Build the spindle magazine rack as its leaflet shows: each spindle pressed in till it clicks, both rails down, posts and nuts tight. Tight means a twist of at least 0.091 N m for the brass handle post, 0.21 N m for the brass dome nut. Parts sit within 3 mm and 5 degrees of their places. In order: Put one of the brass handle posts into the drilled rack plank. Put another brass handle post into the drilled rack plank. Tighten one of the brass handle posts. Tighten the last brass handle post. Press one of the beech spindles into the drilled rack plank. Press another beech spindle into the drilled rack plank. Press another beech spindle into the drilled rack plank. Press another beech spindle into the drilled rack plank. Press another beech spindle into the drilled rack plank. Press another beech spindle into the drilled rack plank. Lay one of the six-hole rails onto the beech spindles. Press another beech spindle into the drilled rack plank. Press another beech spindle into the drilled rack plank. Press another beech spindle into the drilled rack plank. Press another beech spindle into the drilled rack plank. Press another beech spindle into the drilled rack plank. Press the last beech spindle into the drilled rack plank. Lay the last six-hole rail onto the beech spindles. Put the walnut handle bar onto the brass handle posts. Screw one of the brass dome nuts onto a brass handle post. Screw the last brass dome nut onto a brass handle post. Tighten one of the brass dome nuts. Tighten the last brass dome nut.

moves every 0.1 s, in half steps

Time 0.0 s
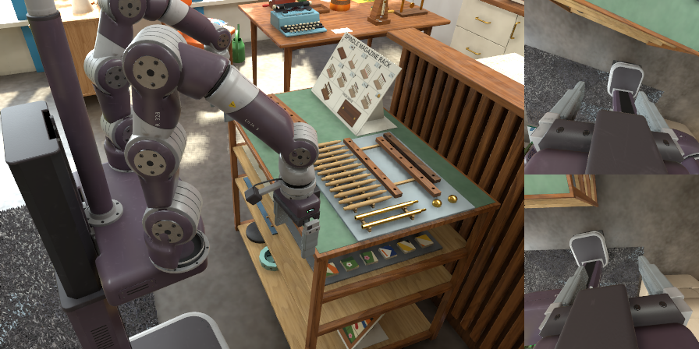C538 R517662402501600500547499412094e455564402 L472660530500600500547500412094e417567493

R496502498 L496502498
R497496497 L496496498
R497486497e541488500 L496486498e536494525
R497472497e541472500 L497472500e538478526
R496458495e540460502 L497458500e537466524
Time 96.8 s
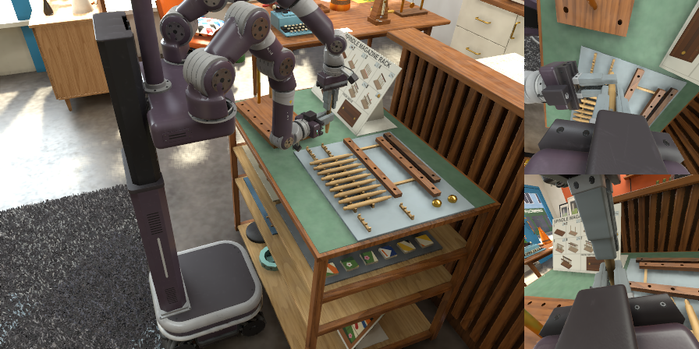C538 R563688575577500564564500423014e511619533 L561681572500600500589500545014e506580579

hold
hold
L497498500
R495498497
R475498479
R457498465 L495498504
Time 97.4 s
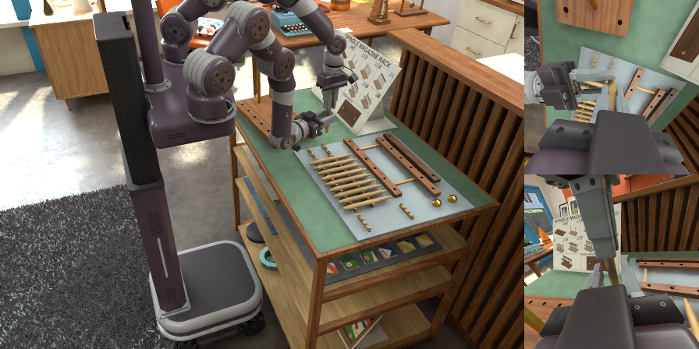C538 R561688574577500564564500423034e511619532 L561681572500600500589500545014e506579579

R467502468495502507500 L484496525
R491508479490504516500 L473492553
R506512485484506525500 L462490577
R509514485481506531500 L454490593
R508514481481506533500 L449492600
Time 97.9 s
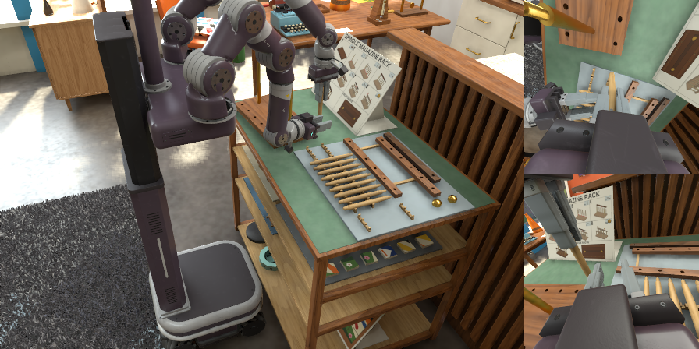C538 R558690568577519560561502421034e511610531 L554679587501600499589500545014e502573587

R507514479481506533500 L449494600
R507514479481508533500 L451496598
R508516481479508535500 L450498597
R507516479480508536500 L449498600
R505514481482508535488 L449500600
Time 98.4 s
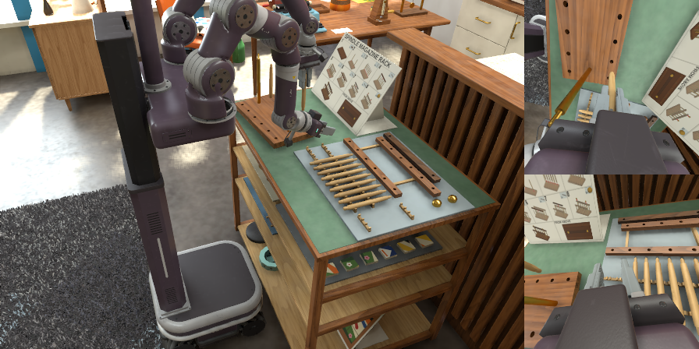C538 R561695562570552549555506416034e513596529 L541679613501600499589500545014e496568602

R505514481481508533500 L449500600
R505516481481508533500 L452498597
R502516480482508535500 L458498585
R501518482482508535500 L466498566
R501518482482508535500 L479498538
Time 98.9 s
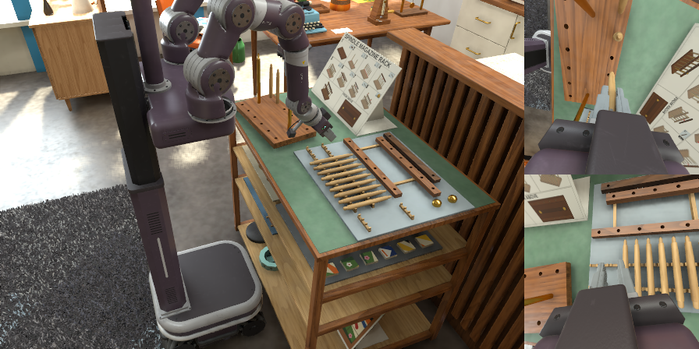C538 R562700558553578534547507412022e516588528 L530679636501600499589500545014e490568615

R499518480482508535500
R498518481479508535500
R497520484479508535500 L500498497
R496520488482506535500
R494520489482506535500
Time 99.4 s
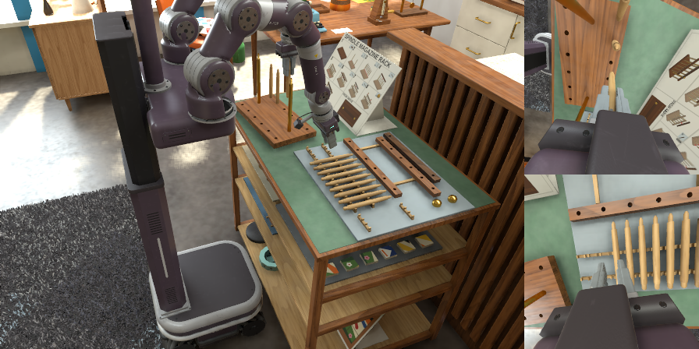C538 R562706554527595516538505408022e521587530 L530679638500600500589500545014e489568616

R493520488481506533500
R493520488479506532500
R491522492484506528500
R493522495488504520500
R495516497
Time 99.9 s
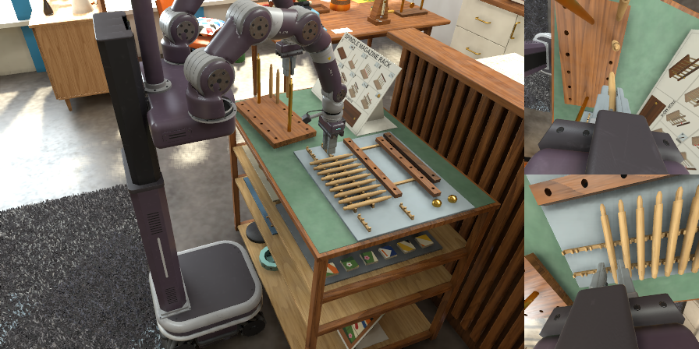C538 R561712552501600500533500406022e528595533 L530679638500600500589500545014e489568616

R496504498500500503500
R499498498
R499498498500500500500
hold
hold
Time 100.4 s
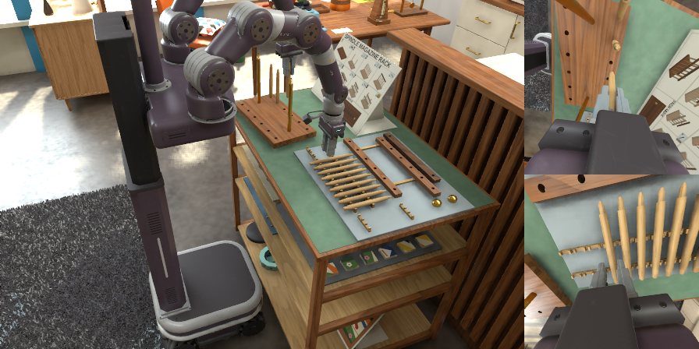C538 R560713552500600500533500406022e528596533 L530679638500600500589500545014e489568616

hold
hold
hold
R497498497
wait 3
R500520497 L488516504
R500542497 L482536512
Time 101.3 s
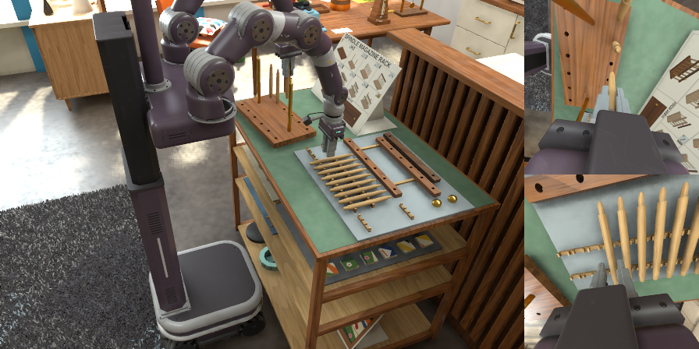C538 R560716551500600500533500406022e528597533 L528681638500600500589500545014e489568617

R499546498 L482552512
R500532500 L491552508
R499524498 L496544501
R497520497 L496536498
L497532497
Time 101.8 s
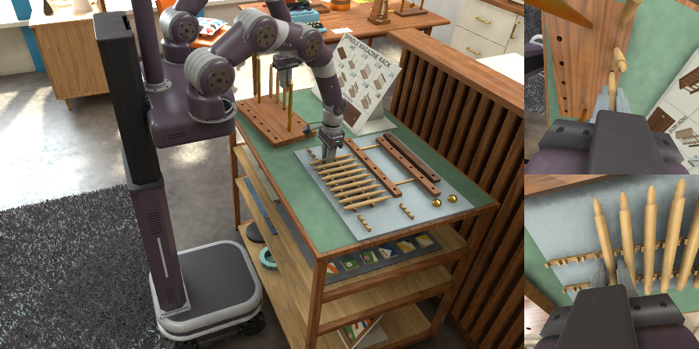C538 R561724552500600500533500406022e530606534 L527694640500600500589500545014e492577620

R496502498502500499478 L499528498
R497498500 L499524498
L499518498
L499514498
L499516498
